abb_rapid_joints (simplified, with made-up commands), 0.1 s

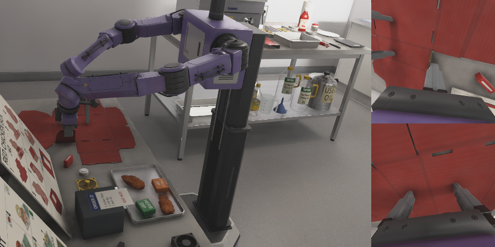R joints 81 9 75 51 -51 -68 -35, 603 5 859, 0 34 -94, -100 1 0, 93. L joints 81 28 83 52 -46 -82 41, 641 181 900, 0 -34 -94, 1 94 -34, 0. Torso joints 801. Base. Camera 753 1463 1603, -36 -82 -44, -93 34 13
T_ROB_R: MoveAbsJ [80.5,8.6,74.6,51.4,-51.4,-68.3,-34.5], v10, fine, tool0;
T_ROB_R: g_MoveTo 93.4;
T_ROB_L: MoveAbsJ [81.3,28.5,83.0,52.0,-45.8,-82.5,41.0], v10, fine, tool0;
T_ROB_L: g_MoveTo 0.0;
Set_torso [800.8];
Set_base [0.0,0.0,0.0];

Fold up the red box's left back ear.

T_ROB_R: MoveAbsJ [79.1,7.6,74.6,49.4,-51.5,-67.7,-35.9], v80, fine, tool0;
T_ROB_R: g_MoveTo 94.0;
T_ROB_L: MoveAbsJ [81.8,27.5,82.3,54.4,-47.6,-78.7,42.5], v100, fine, tool0;
Set_torso [799.9];
